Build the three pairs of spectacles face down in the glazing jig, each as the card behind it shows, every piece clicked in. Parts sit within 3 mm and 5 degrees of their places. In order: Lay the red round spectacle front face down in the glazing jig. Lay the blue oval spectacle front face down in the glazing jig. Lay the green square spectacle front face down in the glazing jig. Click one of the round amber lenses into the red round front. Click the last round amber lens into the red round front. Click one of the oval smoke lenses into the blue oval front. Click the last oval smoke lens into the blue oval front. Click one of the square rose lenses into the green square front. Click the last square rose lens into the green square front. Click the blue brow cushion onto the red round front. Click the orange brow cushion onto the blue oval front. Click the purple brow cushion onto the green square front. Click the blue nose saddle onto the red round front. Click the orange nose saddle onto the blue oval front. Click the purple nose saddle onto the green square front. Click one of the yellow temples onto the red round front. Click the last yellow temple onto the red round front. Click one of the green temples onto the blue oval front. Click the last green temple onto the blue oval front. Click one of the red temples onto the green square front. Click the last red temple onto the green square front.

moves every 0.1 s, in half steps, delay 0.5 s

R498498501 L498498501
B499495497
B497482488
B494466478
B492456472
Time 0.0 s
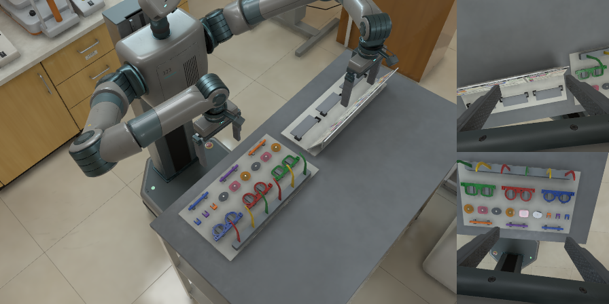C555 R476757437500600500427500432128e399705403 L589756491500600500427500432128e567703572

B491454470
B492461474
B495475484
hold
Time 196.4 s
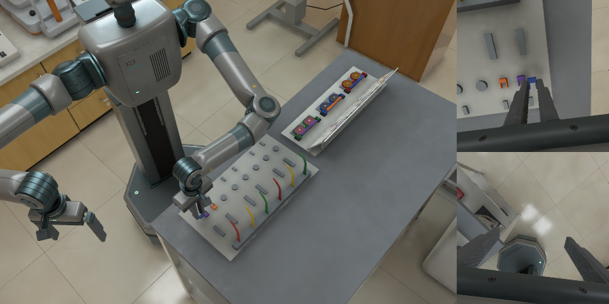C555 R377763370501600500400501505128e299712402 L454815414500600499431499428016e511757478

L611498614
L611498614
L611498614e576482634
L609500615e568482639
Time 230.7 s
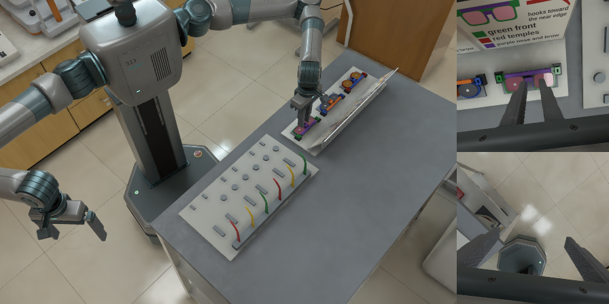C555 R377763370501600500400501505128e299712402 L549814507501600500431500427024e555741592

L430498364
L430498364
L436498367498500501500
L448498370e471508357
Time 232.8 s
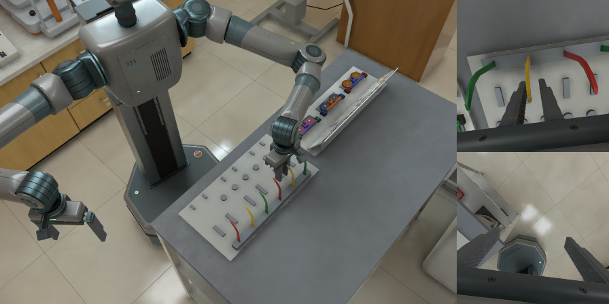C555 R377763370501600500400501505128e299712402 L526816447501600499431500427024e552752529

L512500492
hold
hold
L499498503499500498476
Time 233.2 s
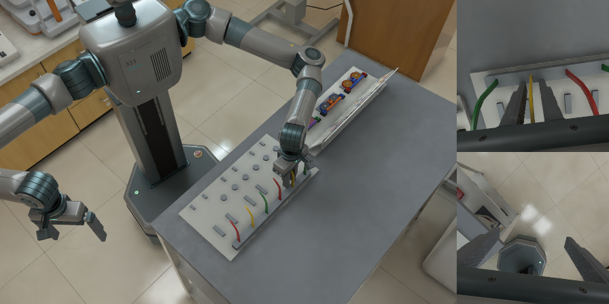C555 R377763370501600500400501505128e299712402 L533817441502600498431500427024e550752525

L499498503
hold
hold
hold
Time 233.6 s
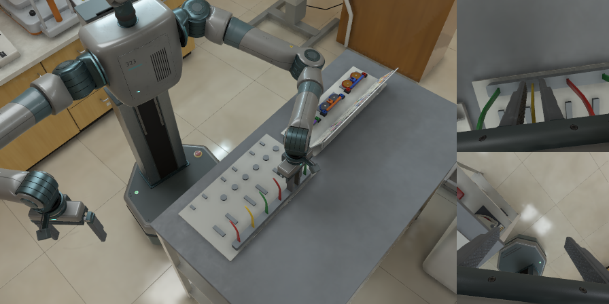C555 R377763370501600500400501505128e299712402 L535817439502600498431500427024e550752524

hold
hold
hold
L500498504
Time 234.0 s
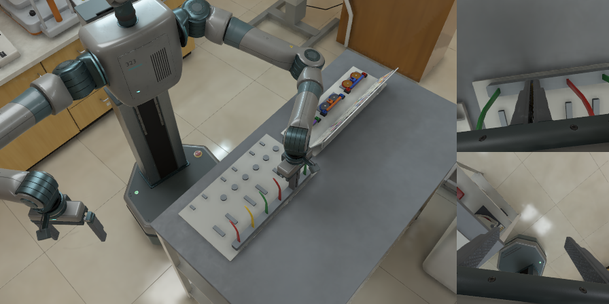C555 R377763370501600500400501505128e299712402 L535817439503600498431500427004e550752524

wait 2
L500484504
L500466504
L499448506
L496442509
L491454534
L487470565
L479486601e527494580
L475494628
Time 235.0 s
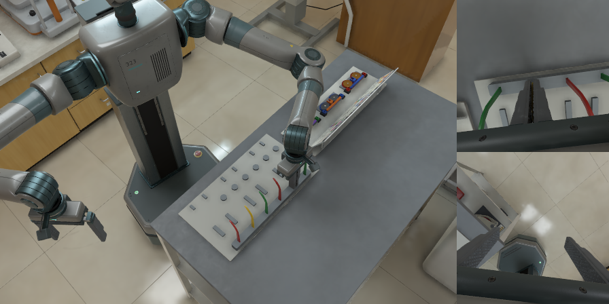C555 R377763370501600500400501505128e299712402 L535815439503600498431500427004e550752525

L482496642
L495496648
L522496645502500503500
L548498638
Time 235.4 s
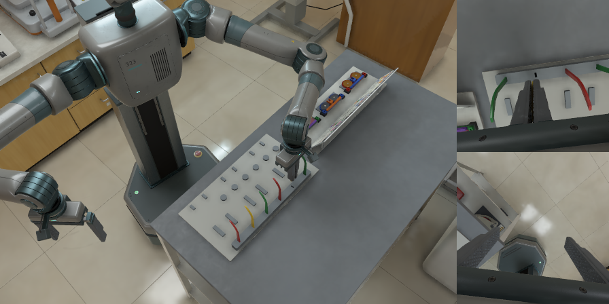C555 R377763370501600501400501505128e299712402 L534808444503600498431500427004e552748527

L571498630
L586500623
L595498619
L599498617e490466622
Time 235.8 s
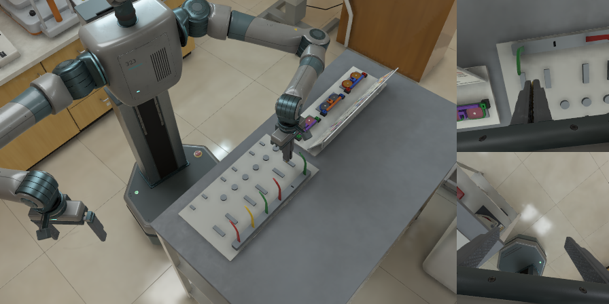C555 R377763370501600500400501505128e299712402 L532808466503600497431500427004e557748545

L599498617503500501500e487460620
L599498614
L598498616
L598498616
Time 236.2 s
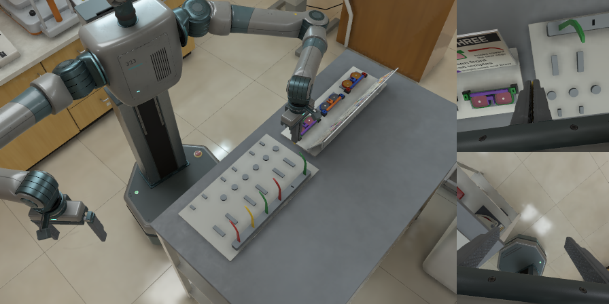C555 R377763370501600500400501505128e299712402 L544808488502600498431499427004e558744573

L599498617
L599498614
L599498614502500499500
L599498614
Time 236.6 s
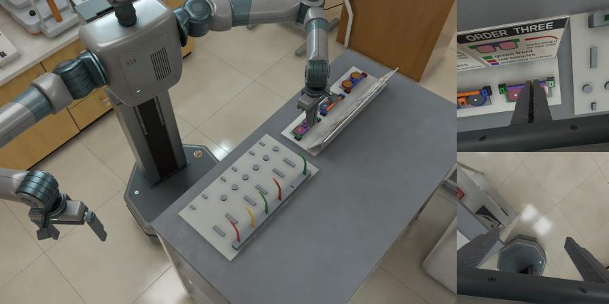C555 R377763370501600500400501505128e299712402 L560808505501600499431500427004e556738592

L598496616
L598496616
L598498616502500499500
L598498616
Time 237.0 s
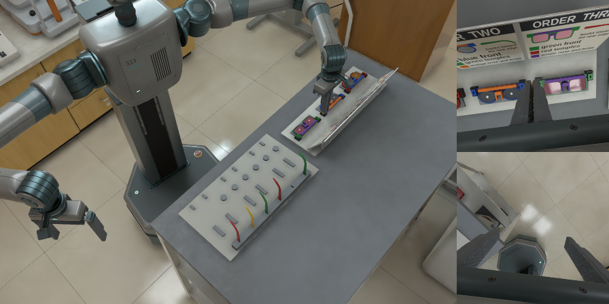C555 R377763370501600500400501505128e299712402 L575808523500600499431499427004e551734606

L598498616
L598498616
L597498614
L597498614502498499500
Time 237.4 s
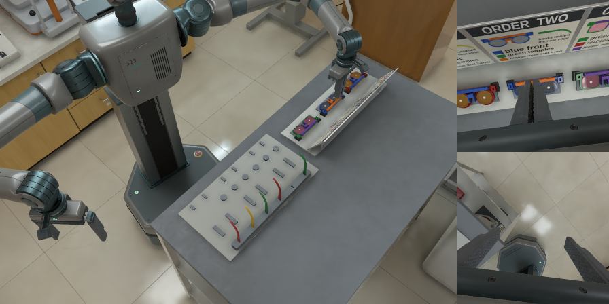C555 R377763370501600500400501505128e299712402 L589808538500600499431500427004e548731613

L592500610
L582506599
L565514579502500499500
L546518556
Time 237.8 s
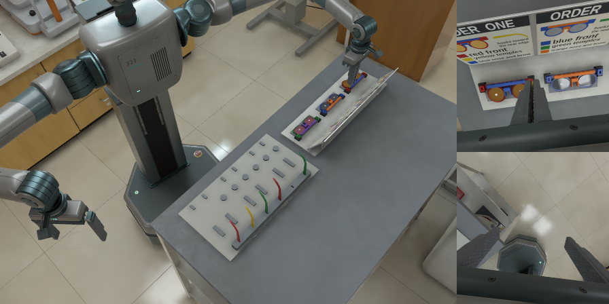C555 R377763370501600500400501505128e299712402 L606808558500600499431500428004e546729618

L526516533
hold
hold
hold
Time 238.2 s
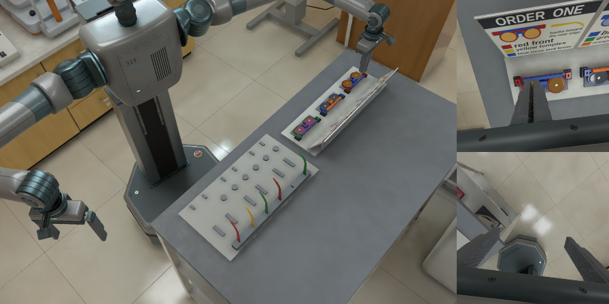C555 R377763370501600500400501505128e299712402 L619808573499600500432499427004e546729617

hold
hold
hold
L496496498
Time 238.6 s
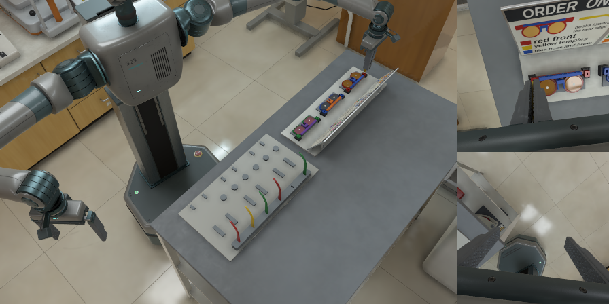C555 R377763370501600500400501505128e299712402 L624811578500600500432500427004e547731615

hold
L496496498
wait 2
L497500499
L497504499
L497508499
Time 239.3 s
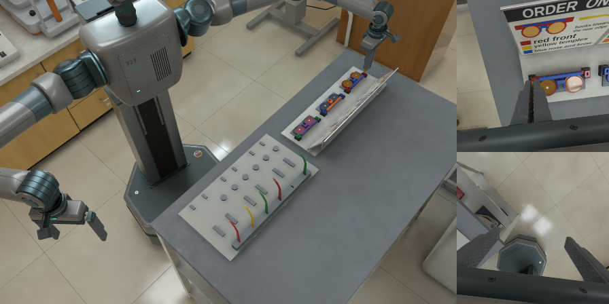C555 R377763370501600500400501505128e299712402 L623811578500600500432500427004e547731615

L498510501
L498512501
L498512501
L497512499
L497512499
L497514499
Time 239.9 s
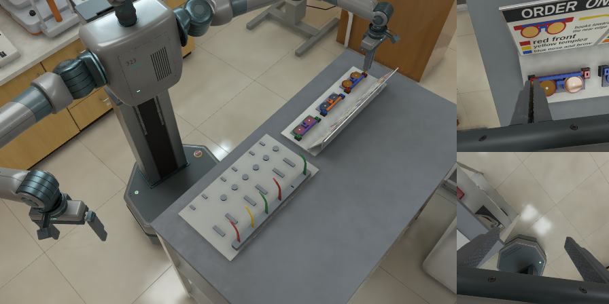C555 R377763370501600500400501505128e299712402 L623812578500600500432500427004e547731614

L497518499
L497520499
L498516501
L498508501
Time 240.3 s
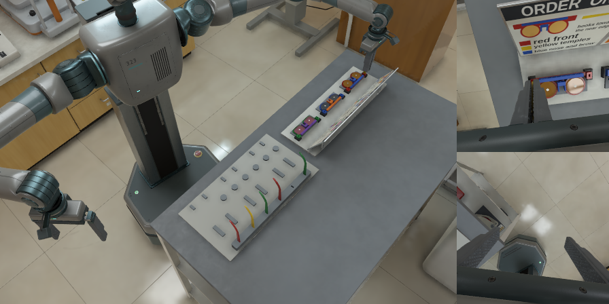C555 R377763370501600500400501505128e299712402 L623814578500600500432500427004e547732614

L498498501
hold
L498496501
hold
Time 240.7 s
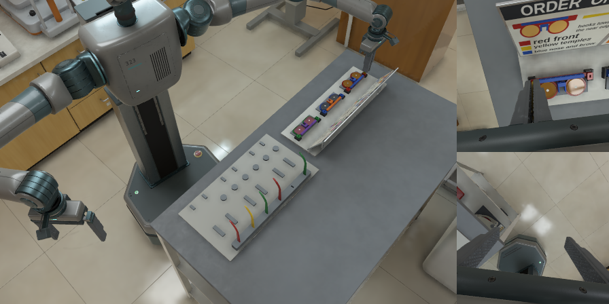C555 R377763370501600500400501505128e300712402 L623814578501600500432501427004e548732614

hold
hold
L496498500500500500512
hold
